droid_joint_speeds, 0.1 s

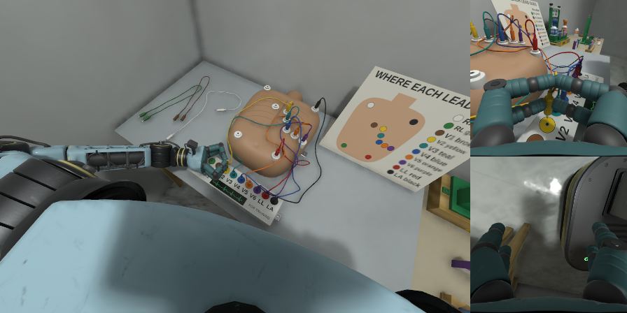R joints -43 7 0 59 -164 19 75, -52 -290 429, -5 0 -100, -5 100 0, 112, tips 19 -66 131, 19 66 131, -19 66 131, -19 -66 131. L joints -8 76 -41 121 -3 36 134, 321 111 890, 26 -96 -8, -96 -27 4, 0, tips 19 11 107, 19 1 107, -19 -10 108, -19 11 109. Torso joints 677. Base. Head 20 62. Camera 111 22 1358, 44 16 -88, 33 -94 0

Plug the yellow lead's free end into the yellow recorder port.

[0.00, 0.00, 0.00, 0.00, 0.00, 0.00, 0.00, 0.00, 0.000, 0.000, 0.000, 0.000, 0.000, 0.000, 0.000, 0.000, 0.000, 0.000, 0.000, 0.000, -0.02, -0.07, -0.04, -0.09, -0.05, 0.04, -0.04, 1.00, 0.000, 0.000, 0.000, 0.000, 0.000, 0.000, 0.000, 0.000, 0.000, 0.000, 0.000, 0.000, 0.000, 0.000, 0.000, 0.00, 0.00, 0.00]
